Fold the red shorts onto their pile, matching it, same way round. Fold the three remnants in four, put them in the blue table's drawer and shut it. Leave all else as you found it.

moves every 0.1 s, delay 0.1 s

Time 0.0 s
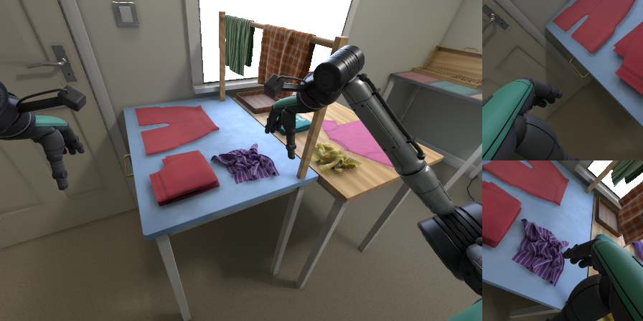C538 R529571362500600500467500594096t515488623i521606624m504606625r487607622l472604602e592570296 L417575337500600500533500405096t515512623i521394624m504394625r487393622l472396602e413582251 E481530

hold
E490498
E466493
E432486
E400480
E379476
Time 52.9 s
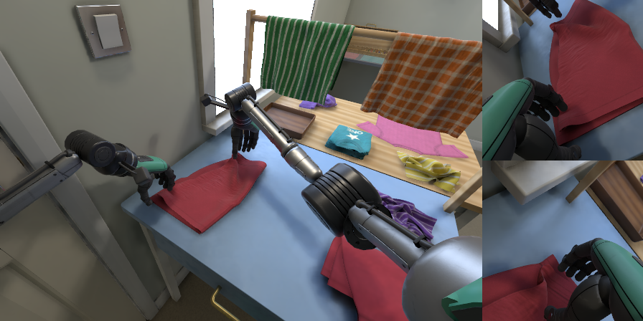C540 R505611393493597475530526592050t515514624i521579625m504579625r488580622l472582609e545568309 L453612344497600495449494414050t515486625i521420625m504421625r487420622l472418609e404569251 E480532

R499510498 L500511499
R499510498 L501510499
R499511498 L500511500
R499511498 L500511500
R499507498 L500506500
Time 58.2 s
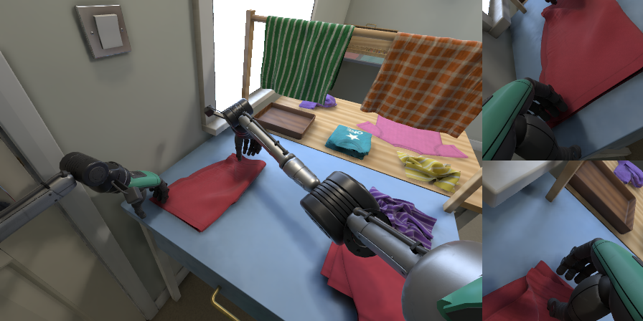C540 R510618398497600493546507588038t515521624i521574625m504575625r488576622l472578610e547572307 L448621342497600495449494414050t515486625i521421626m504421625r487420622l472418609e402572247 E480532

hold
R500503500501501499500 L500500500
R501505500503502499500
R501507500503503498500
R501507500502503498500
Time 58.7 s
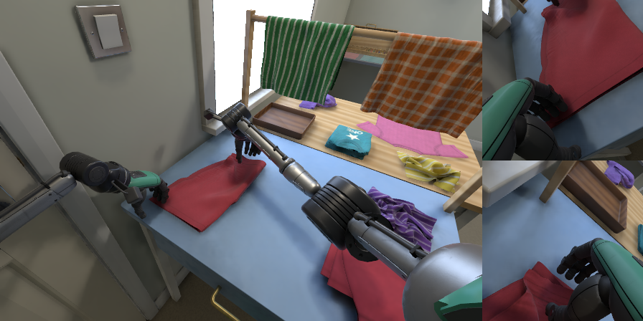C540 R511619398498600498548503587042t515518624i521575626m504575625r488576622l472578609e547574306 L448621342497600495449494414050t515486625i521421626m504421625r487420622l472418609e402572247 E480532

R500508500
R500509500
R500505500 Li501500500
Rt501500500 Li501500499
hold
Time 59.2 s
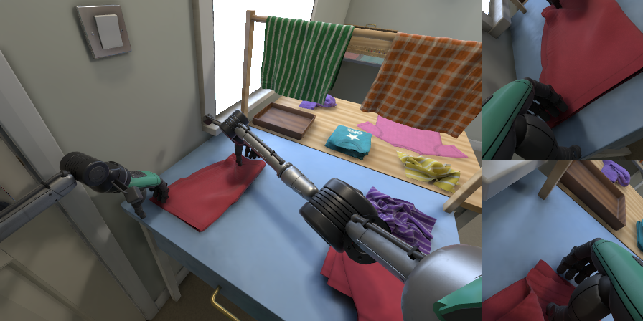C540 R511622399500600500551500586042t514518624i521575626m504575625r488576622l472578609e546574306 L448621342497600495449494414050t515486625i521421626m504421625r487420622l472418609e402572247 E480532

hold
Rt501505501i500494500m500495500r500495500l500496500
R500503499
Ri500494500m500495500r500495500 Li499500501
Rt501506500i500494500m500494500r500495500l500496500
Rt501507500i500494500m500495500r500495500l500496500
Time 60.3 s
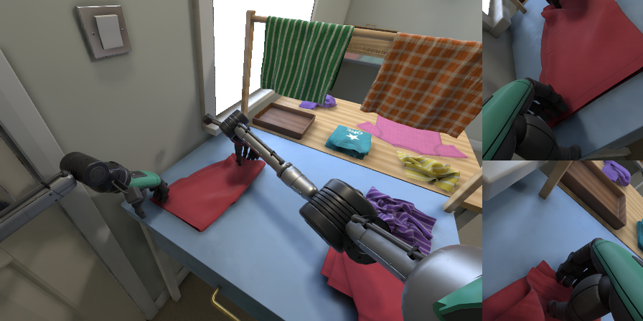C540 R511622398500600499551501586024t514521625i521560626m504562626r488563622l472567610e546574306 L448621342497600495449494414050t515486625i521421626m504421625r487420622l472418609e402572247 E480532

Ri500493499m500494499r500495500l500494500
Ri500493499m500493499r500495500l500494500
Ri500495500r500495500l500494500
Ri500495500m500495500r500495500l500494500
Ri500495499m500495500r500495500l501494500
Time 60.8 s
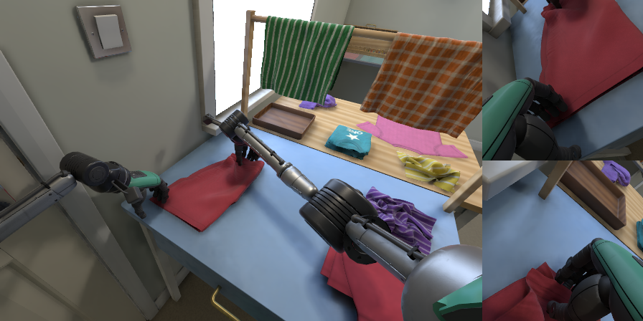C540 R511622398500600499551501586017t514521625i521552626m504554625r488556622l472557610e546574306 L448621342497600495449494414050t515486625i521421626m504421625r487420622l472418609e402572247 E480532

Ri500495499m500495500r500495500l501494500
Rm500495500r500494500l501494499
Rt501514498i499496498m501498499r500495500
Rt503531492i498488495m501494497
Rt505544483i497481490m501490494
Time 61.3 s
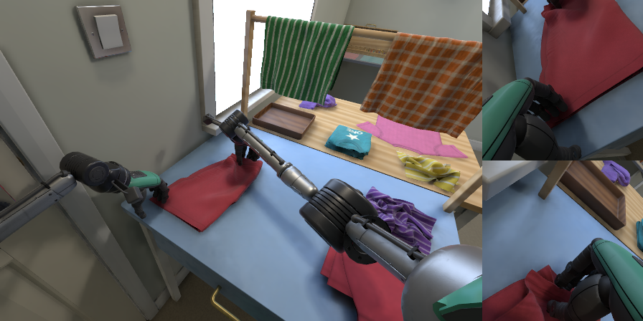C540 R511622398500600499551501586009t515524625i521546624m504549625r488548622l473549609e546574306 L448621342497600495449494414050t515486625i521421626m504421625r487420622l472418609e402572247 E480532

R500504499t506542480i498480489m501488494
hold
R499503498t506539481m503489495
R498503497m502488494
R498503496t505539480 Li500500499m500500499
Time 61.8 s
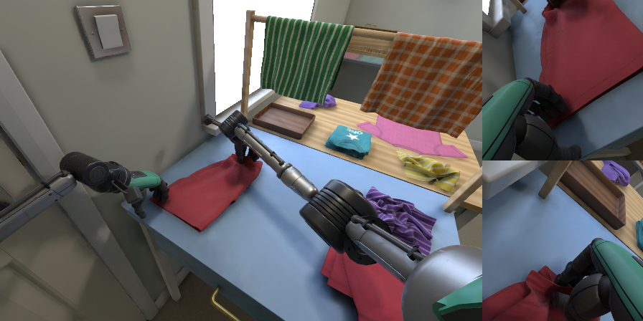C540 R510622398500600500551500586000t515533623i521546624m503547625r488547622l473549609e546574306 L448621342497600495449494414050t515486625i521421626m504421625r487420622l472418609e402572247 E480532

R498504496500500500500t505540480
R499504496
R499503496 Li500499500
R498504496 Lm500500501
R498504497
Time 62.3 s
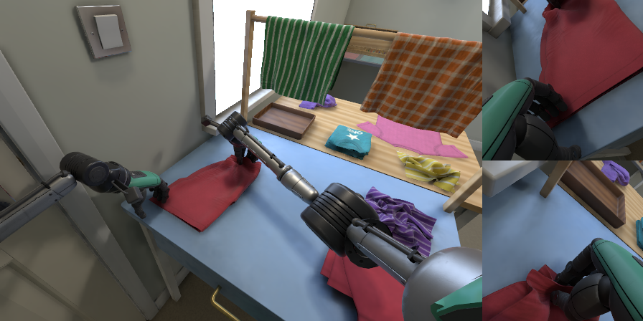C540 R510622396500600500551500586000t516534624i521547625m504548626r488547622l473549609e547576305 L448621342497600495449494414050t515486625i521421625m504421624r487420622l472418609e402572247 E480532

R499503497 Li500500501
R499504497
hold
hold
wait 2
R499500498 L500497500
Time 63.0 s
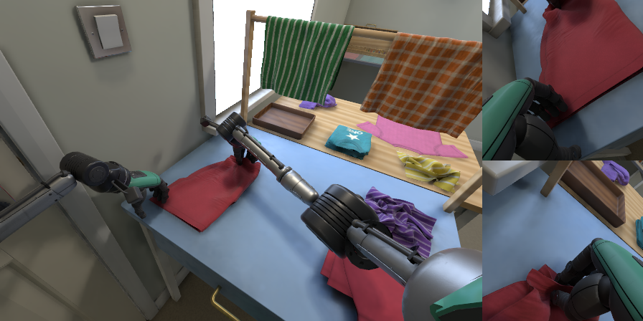C540 R509622396500600500551500586000t516535624i521548625m504548626r488547622l473549609e547576305 L448621342497600495449494414050t515486625i521421626m504421625r487420622l472418609e402572247 E480532

R499495498 L501494499501500499500
R500492499 L502492499
R500491499 L502492499501500500500
R500490499 L502491499501500500500
R499489499 L502491498501500499500
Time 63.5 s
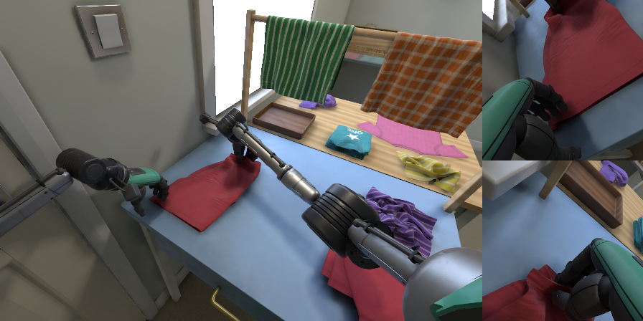C540 R509619395500600500551500586000t516535624i521548625m504547625r488547622l473549609e547576305 L449618341498600497449496414050t515486625i521421626m504421625r487420622l472418609e401572247 E480532

R499487497502500499500 L505485492502500498500
R498484496503500498500 L509479487503500498500
R498483495503500498500 L511476484504500498500
R498483495503500498500 L512475484504500498500
R498484495503500498500 L512476484503500498500
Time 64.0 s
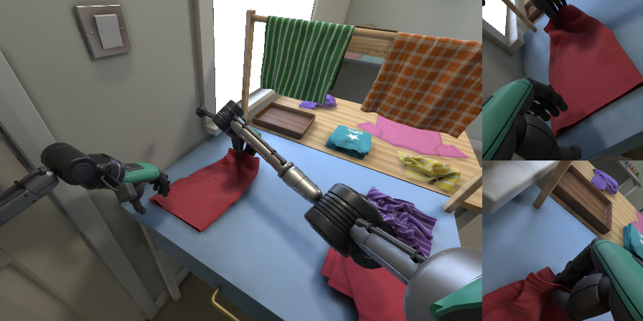C540 R508611393502600504551495586000t516535624i521548625m504547625r488547622l473549609e549576305 L453608336501600502449503414050t515486625i521421626m504421625r487420622l472418609e398571243 E480532

R497484496504500498500 L512476485503500498500
R497484496504500498500 L511476485503500498500
R498484496503500498500 L511478485503500498500
R499490497 L506486490502500498500
R499496499
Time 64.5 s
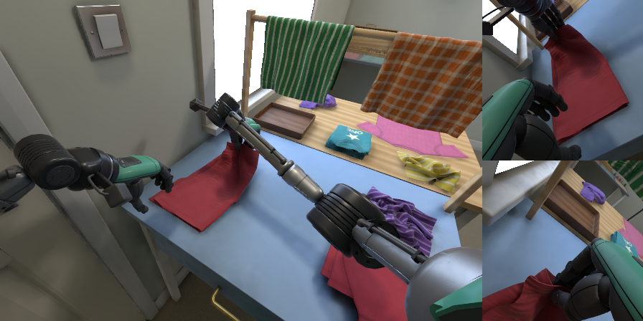C540 R507603391506599510550488586000t516535624i521548625m504547625r488547622l473549609e550576305 L459595328505600509449510414050t515486625i521421626m504421625r487420622l472418609e394569239 E480532

hold
R500500500
hold
hold
hold
R497486494502500499500 L495497499501499500500
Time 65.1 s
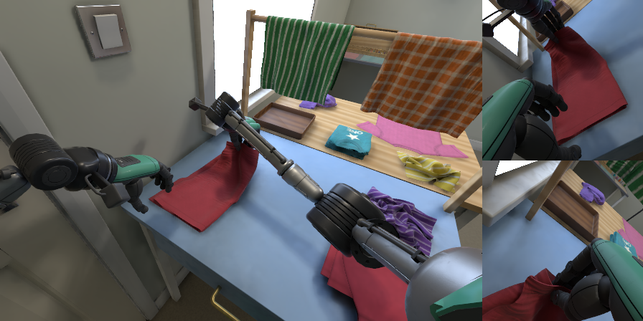C540 R507602391506599510550488586000t516535624i521548625m504547625r488547622l473549609e550576305 L459595328505599508449510414050t515486625i521421626m504421625r487420622l472418609e394569238 E480532

R494473488504500497500e503496503 L490493498503498499500
R492466485505500497500 L488492497503497498500
R493466485505501497500 L488492497503497498500
R493467485505500497500 L488492498503497499500
R492468485505500497500 L487493498503496499500
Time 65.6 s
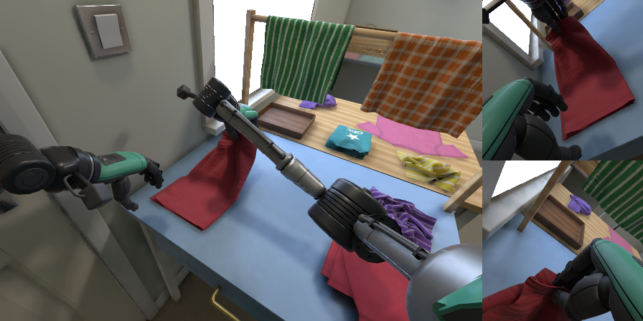C540 R504587385511598518550479584000t516535623i521548625m504547625r488547622l473549609e550574306 L454591327507599514454515413050t515486625i521421626m504421625r487420622l472418609e391568234 E480532

R493469484505499497500 L487494498503495498500
R492470482505497497500 L487495498503494498500e493495488
R492470481505497497500 L487495498503493499500
R493469481506497497500 L487496498503493499500
R492469481506497496500e492499500 L487496498503493499500
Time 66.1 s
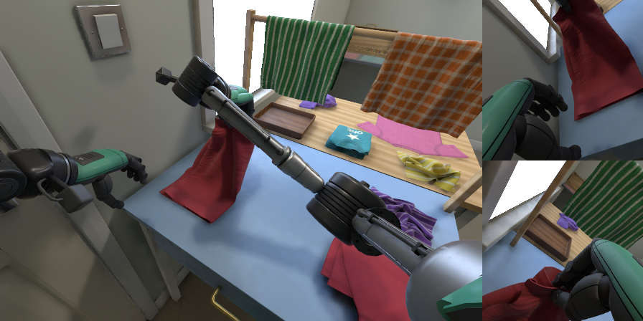C540 R499570376515595528545468583000t516535623i521548625m504547625r488547622l473549609e549572307 L447588326508598520464522409050t515486625i521421626m504421625r487420622l472418609e387566228 E480532

R492470482505496496500e481509493 L488496498503493499500
R494473483504494498500e486509493
R497475485504491498500e499503498 L498499500
R499475486505490498500e506498502
R499476487504489499500
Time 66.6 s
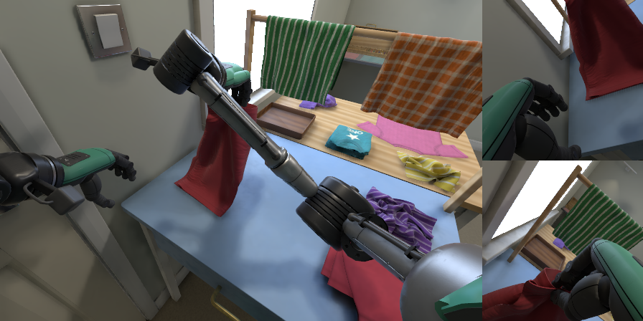C540 R497555368515591539533458584000t516535623i521548625m504547625r488547622l473549609e545573306 L443587326508597524471525408050t515486625i521421626m504421625r487420622l472418609e386566223 E480532

R498476487504489499500
R497476487504489498500
R500481490503488499500
R503488495502487500500
R504492498501487500500
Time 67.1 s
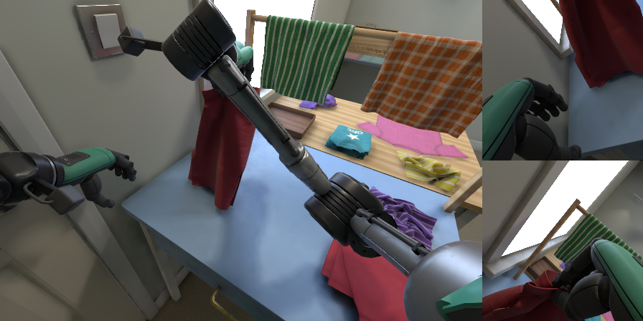C540 R496543362508587548513451586000t516535623i521548625m504547625r488547622l473549609e548572307 L443587326508597524471525408050t515486625i521421626m504421625r487420622l472418609e386566224 E480532

R504492498501487500500
R504492497502487500500
R504492497502487500500
R504492498501487500500
R504491498501487500500e514501499
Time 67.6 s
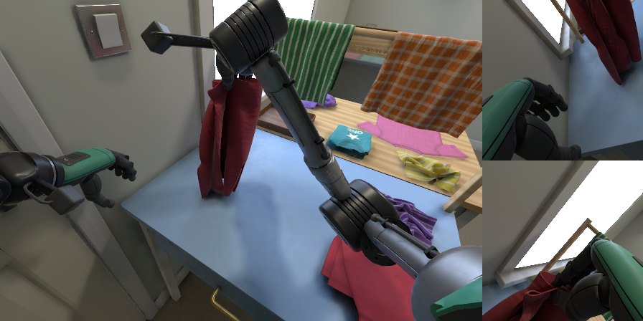C540 R497539361495586551492449586000t516535623i521548625m504547625r488547622l473549609e555574306 L443587326508597524471525408050t515486625i521421626m504421625r487420622l472418609e386566223 E480532

R504491498501487500500
R504492498501488501500
R502495498501493501500
hold
hold
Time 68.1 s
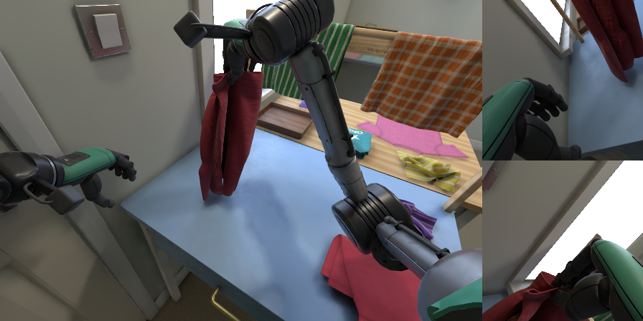C540 R498536360485585550477448582000t516536623i521548625m504547625r488547622l473549609e561575305 L443587326508597524471525408050t515486625i521421626m504421625r487420622l472418609e386566223 E480532

hold
hold
hold
hold
hold
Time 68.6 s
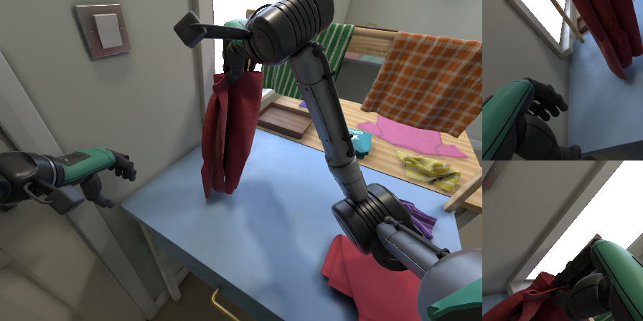C540 R498536360485585550477448582000t516536623i521548625m504547625r488547622l473549609e561575305 L443587326508597524471525408050t515486625i521421626m504421625r487420622l472418609e386566223 E480532

hold
hold
hold
hold
hold
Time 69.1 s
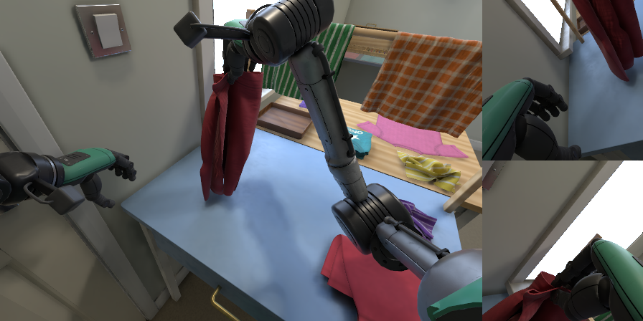C540 R498536360485585550477448582000t516536623i521548625m504547625r488547622l473549609e561575305 L443587326508597524471525408050t515486625i521421626m504421625r487420622l472418609e386566223 E480532

hold
hold
hold
hold
hold
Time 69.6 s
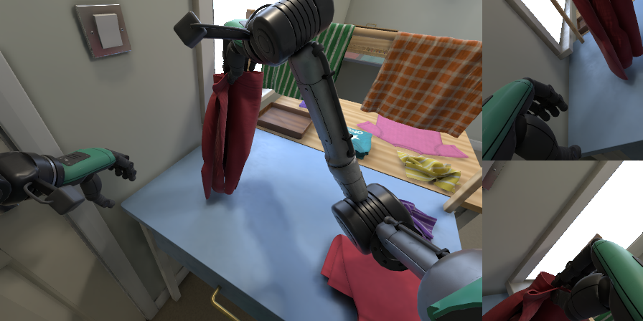C540 R498536360485585550477448582000t516536623i521548625m504547625r488547622l473549609e561575305 L443587326508597524471525408050t515486625i521421626m504421625r487420622l472418609e386566223 E480532

hold
hold
hold
hold
hold
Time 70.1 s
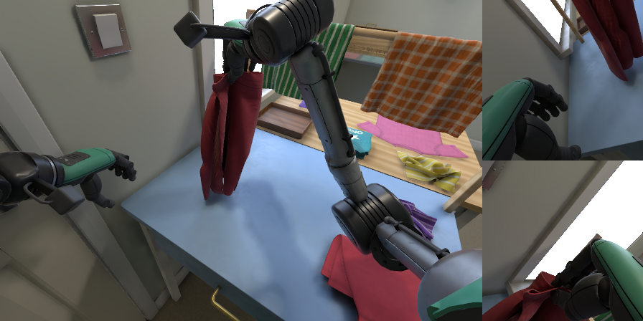C540 R498536360485585550477448582000t516536623i521548625m504547625r488547622l473549609e561575305 L443587326508597524471525408050t515486625i521421626m504421625r487420622l472418609e386566223 E480532

hold
hold
hold
hold
hold
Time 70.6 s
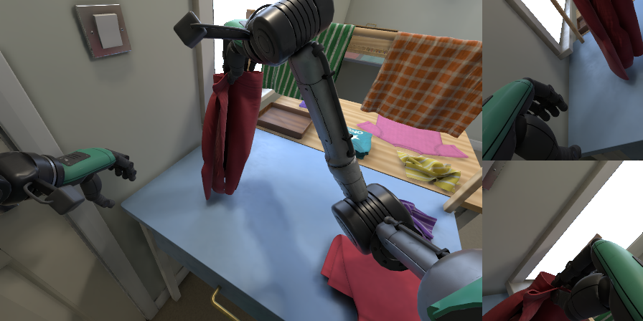C540 R498536360485585550477448582000t516536623i521548625m504547625r488547622l473549609e561575305 L443587326508597524471525408050t515486625i521421626m504421625r487420622l472418609e386566223 E480532

hold
hold
hold
hold
hold
hold
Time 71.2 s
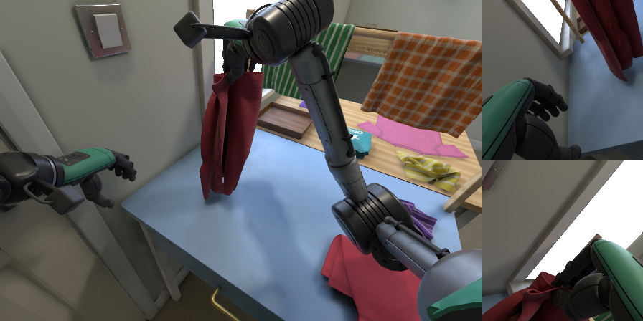C540 R498536360485585550477448582000t516536623i521548625m504547625r488547622l473549609e561575305 L443587326508597524471525408050t515486625i521421626m504421625r487420622l472418609e386566223 E480532

hold
hold
hold
hold
hold
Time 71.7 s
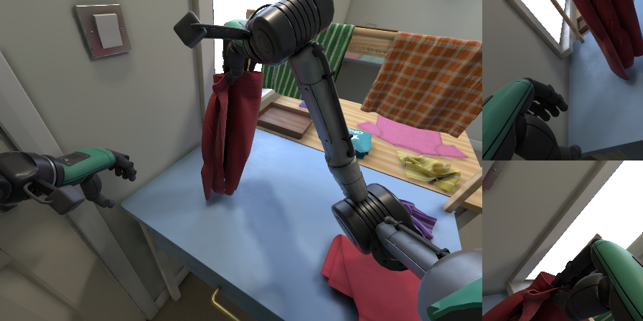C540 R498536360485585550477448582000t516536623i521548625m504547625r488547622l473549609e561575305 L443587326508597524471525408050t515486625i521421626m504421625r487420622l472418609e386566223 E480532

hold
hold
hold
hold
hold
hold
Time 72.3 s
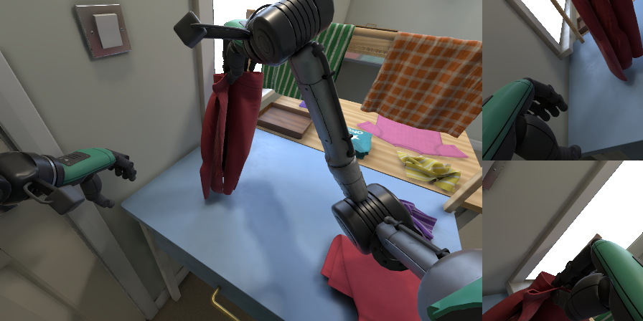C540 R498536360485585550477448582000t516536623i521548625m504547625r488547622l473549609e561575305 L443587326508597524471525408050t515486625i521421626m504421625r487420622l472418609e386566223 E480532

R501499498
R502499492501502500500
R504499484502504500500
R504499480503505500500
R504499480503505500500
R504499481503505501500
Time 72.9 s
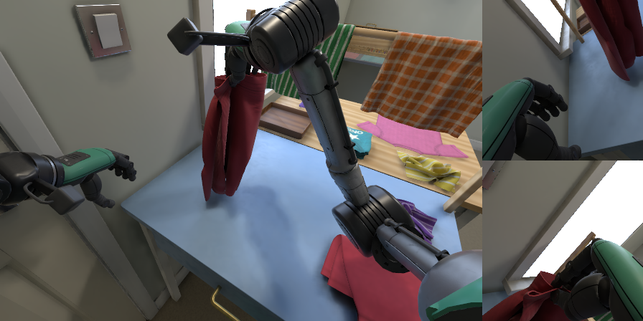C540 R500536355488584553481445582000t516536623i521548625m504547625r488547622l473549609e561576304 L443587326508597524471525408050t515486625i521421626m504421625r487420622l472418609e386566223 E480532

R504499481503505501500
R505499481502505500500
R505499480502505500500
R504499480503505500500
R503499480503505500500e494502499
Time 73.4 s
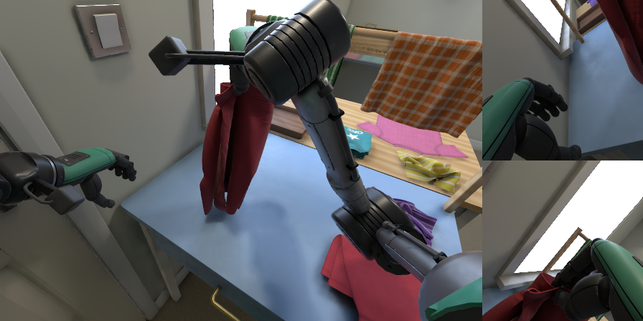C540 R502536345492581558488441580000t516536623i521548625m504547625r488547622l473549609e561577304 L443587326508597524471525408050t515486625i521421626m504421625r487420622l472418609e386566223 E480532

R504500480503506500500e469521486
R505501480502507500500e456531476
R505502481502507500500e460526474
R503500486502505500500e475515482
R502500493e489506493
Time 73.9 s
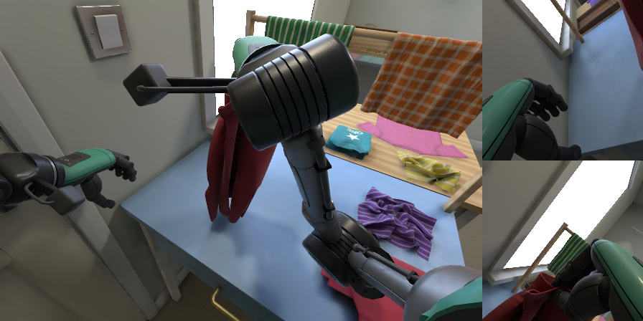C540 R505536334499577564498436577000t516536623i521548625m504547625r488547622l473549609e547587296 L443587326508597524471525408050t515486625i521421626m504421625r487420622l472418609e386566224 E480532

Re497501499
hold
hold
hold
hold
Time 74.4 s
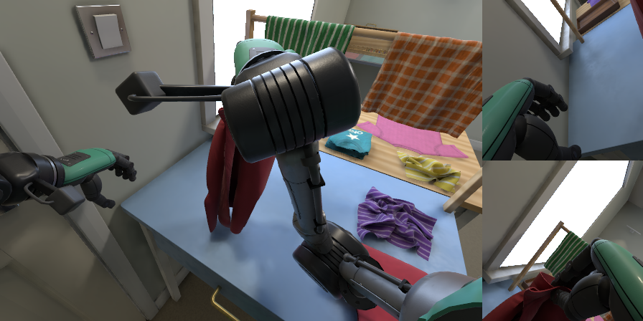C540 R505536332500577564500436577000t516536623i521548625m504547625r488547622l473549609e544588294 L443587326508597524471525408050t515486625i521421626m504421625r487420622l472418609e386566223 E480532

R500500500
hold
hold
hold
hold
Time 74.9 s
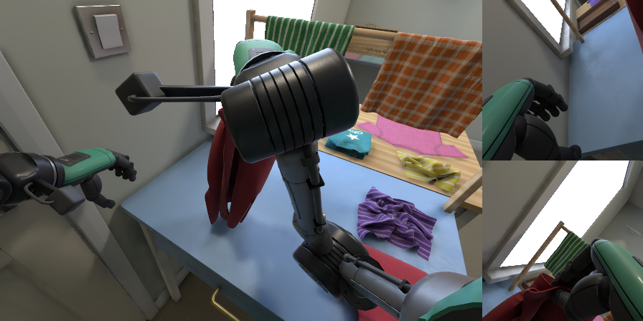C540 R505536332500577564500436577000t516536623i521548625m504547625r488547622l473549609e544588294 L443587326508597524471525408050t515486625i521421626m504421625r487420622l472418609e386566223 E480532

hold
hold
hold
hold
hold
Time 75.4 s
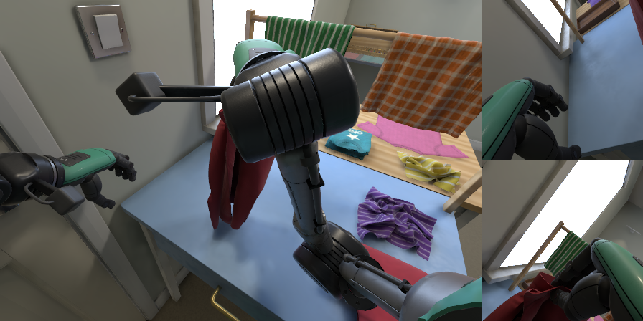C540 R505536332500577564500436577000t516536623i521548625m504547625r488547622l473549609e544588294 L443587326508597524471525408050t515486625i521421626m504421625r487420622l472418609e386566223 E480532

hold
hold
hold
hold
hold
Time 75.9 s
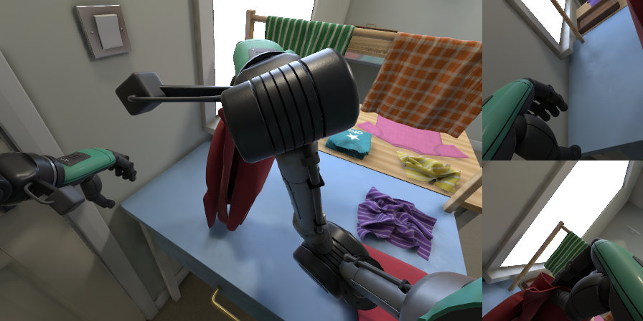C540 R505536332500577564500436577000t516536623i521548625m504547625r488547622l473549609e544588294 L443587326508597524471525408050t515486625i521421626m504421625r487420622l472418609e386566223 E480532

hold
hold
hold
hold
hold
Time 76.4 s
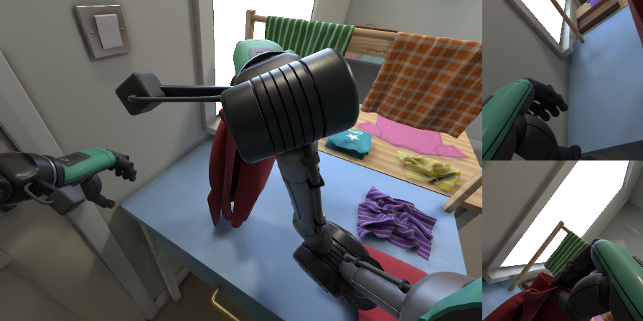C540 R505536332500577564500436577000t516536623i521548625m504547625r488547622l473549609e544588294 L443587326508597524471525408050t515486625i521421626m504421625r487420622l472418609e386566223 E480532

hold
hold
hold
hold
hold
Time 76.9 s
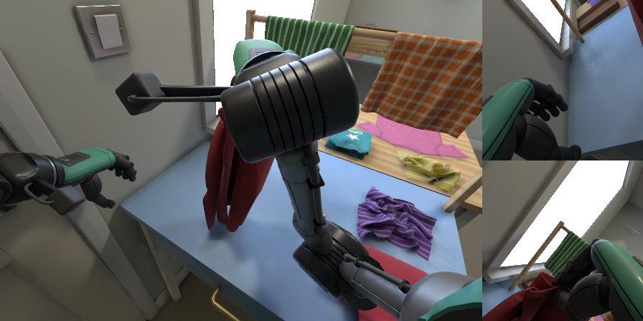C540 R505536332500577564500436577000t516536623i521548625m504547625r488547622l473549609e544588294 L443587326508597524471525408050t515486625i521421626m504421625r487420622l472418609e386566223 E480532

hold
hold
hold
hold
hold
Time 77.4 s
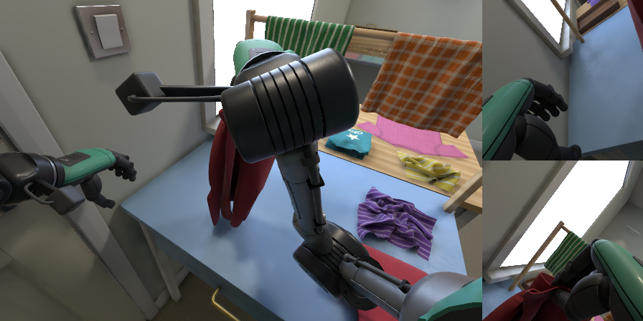C540 R505536332500577564500436577000t516536623i521548625m504547625r488547622l473549609e544588294 L443587326508597524471525408050t515486625i521421626m504421625r487420622l472418609e386566223 E480532

hold
hold
hold
hold
hold
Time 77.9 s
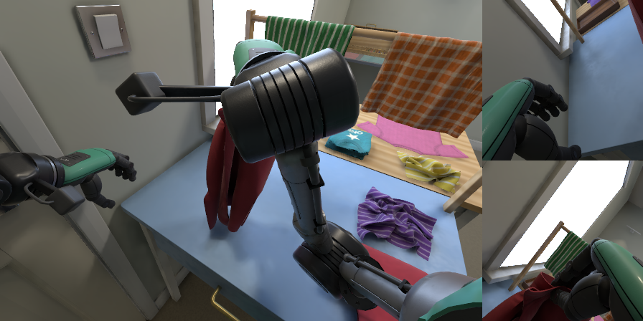C540 R505536332500577564500436577000t516536623i521548625m504547625r488547622l473549609e544588294 L443587326508597524471525408050t515486625i521421626m504421625r487420622l472418609e386566223 E480532

hold
hold
hold
hold
hold
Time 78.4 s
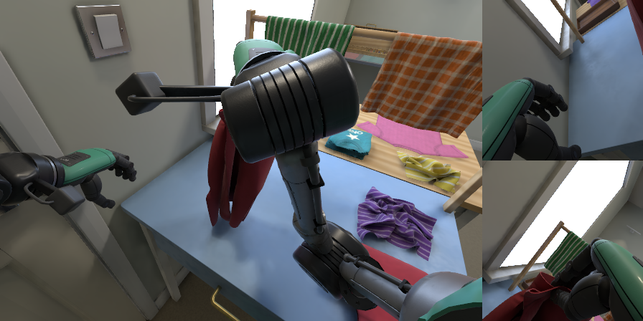C540 R505536332500577564500436577000t516536623i521548625m504547625r488547622l473549609e544588294 L443587326508597524471525408050t515486625i521421626m504421625r487420622l472418609e386566223 E480532

hold
hold
hold
hold
hold
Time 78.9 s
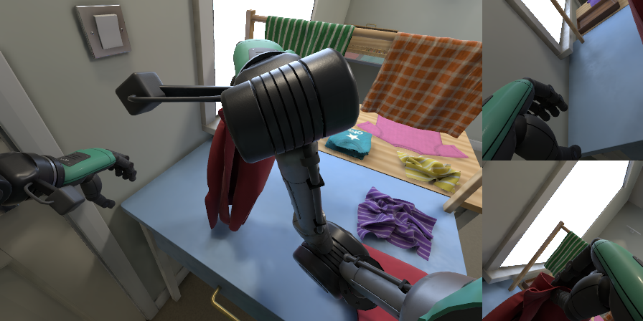C540 R505536332500577564500436577000t516536623i521548625m504547625r488547622l473549609e544588294 L443587326508597524471525408050t515486625i521421626m504421625r487420622l472418609e386566223 E480532

hold
R500503502501502500500
R501508505503504500500
R501510506503505500500
R501511507503505500500
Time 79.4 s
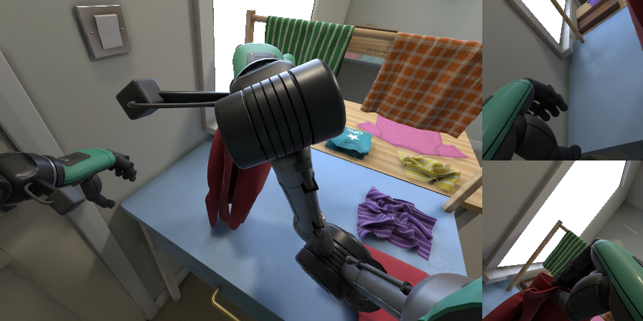C540 R505538333502576566502434575000t516536623i521548625m504547625r488547622l473549609e546590293 L443587326508597524471525408050t515486625i521421626m504421625r487420622l472418609e386566224 E480532

R502513510501505500500
R503517514498505500500
R503518515497505500500
R503518516497505500500
R504517516497504500500e503508490
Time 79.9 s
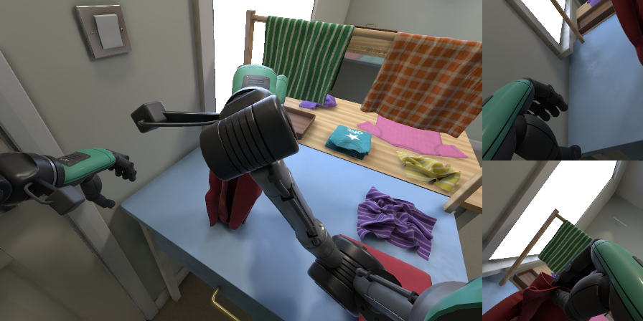C540 R507545339508575565508434575000t516536623i521548625m504546625r488547622l473549609e551593289 L443587326508597524471525408050t515486625i521421626m504421625r487420622l472418609e386566224 E480532

R504517515497503501500
R503518515497503501500
R503518516497502501500e501507490
R503517516497502501500e500507490
R503517515497502500500
